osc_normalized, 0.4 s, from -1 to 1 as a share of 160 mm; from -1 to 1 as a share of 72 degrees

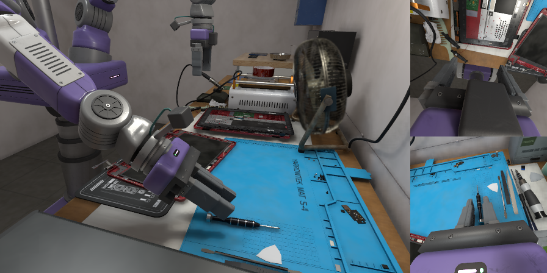R 699 -420 46, 83 9 -55, 10 -99 0, 22. L 511 65 172, 0 0 -100, 0 -100 0, 94. Camera 754 -728 298, -25 88 -41, 96 28 2

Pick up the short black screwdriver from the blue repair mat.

[0.137, 0.015, -0.145, 0.000, 0.000, 0.000, 0.53, 0.000, 0.000, 0.000, 0.000, 0.000, 0.000, -1.00]
